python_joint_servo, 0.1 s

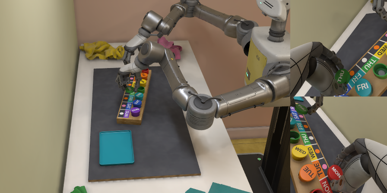R joints 76 71 -66 119 70 -62 47, 657 -211 103, 0 0 -100, 91 41 0, 36, tips 14 24 134, 26 76 136, 7 76 135, -11 45 65. L joints 77 41 -57 106 59 -80 52, 693 26 110, 0 0 -100, -90 43 0, 35, tips 14 -23 134, 26 -74 136, 7 -74 135, -11 -45 65. Torso joints 553. Base. Camera 748 1506 1015, -7 -84 -54, -100 8 0
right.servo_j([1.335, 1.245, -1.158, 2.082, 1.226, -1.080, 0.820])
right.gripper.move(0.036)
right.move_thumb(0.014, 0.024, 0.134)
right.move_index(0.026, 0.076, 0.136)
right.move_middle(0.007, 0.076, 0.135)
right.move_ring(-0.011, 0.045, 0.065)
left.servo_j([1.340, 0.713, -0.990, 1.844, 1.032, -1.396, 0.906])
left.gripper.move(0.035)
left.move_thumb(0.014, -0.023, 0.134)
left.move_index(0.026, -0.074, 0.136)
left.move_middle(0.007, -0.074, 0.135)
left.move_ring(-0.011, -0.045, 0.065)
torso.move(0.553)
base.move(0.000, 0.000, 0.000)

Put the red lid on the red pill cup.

right.servo_j([1.322, 1.319, -1.135, 2.183, 1.245, -1.092, 0.856])
right.gripper.move(0.021)
right.move_thumb(0.014, 0.029, 0.133)
right.move_index(0.025, 0.073, 0.135)
right.move_middle(0.007, 0.074, 0.134)
left.servo_j([1.362, 0.644, -1.008, 1.901, 0.999, -1.458, 1.015])
left.gripper.move(0.021)
left.move_thumb(0.015, -0.029, 0.133)
left.move_index(0.025, -0.071, 0.135)
left.move_middle(0.007, -0.072, 0.135)
left.move_ring(-0.011, -0.044, 0.065)
